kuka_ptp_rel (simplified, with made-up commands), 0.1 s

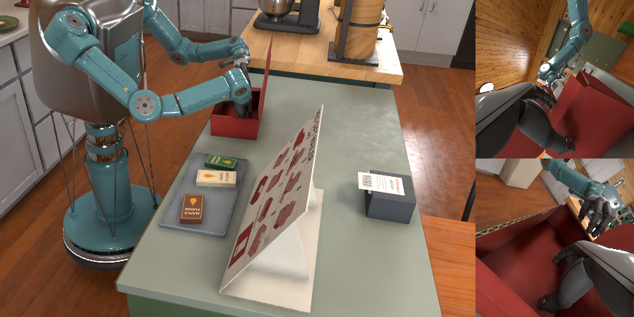R joints 58 11 -39 71 65 -77 -64, 574 -33 17, 19 3 -98, -6 100 2, 72, tips 11 5 124, 22 91 125, 4 92 125. L joints 33 25 -17 96 90 -58 -74, 549 96 87, 44 -53 -73, -5 80 -60, 75, tips 15 -2 125, 21 -92 125, 4 -92 125. Torso joints 261. Base. Camera 796 -1318 739, -15 82 -56, 98 21 4

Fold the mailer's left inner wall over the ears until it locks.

R: PTP_REL {A1 0.02, A2 -0.01, A3 0.01, A4 -0.08, A5 0.02, A6 0.01, A7 -0.06}
R: GRIP(73.3)
R: SET_thumb({thumb_x 1.1, thumb_y -0.2, thumb_z -0.9})
L: PTP_REL {A1 -0.11, A2 0.00, A3 -0.04, A4 0.20, A5 -0.31, A6 0.10, A7 0.09}
L: GRIP(75.0)
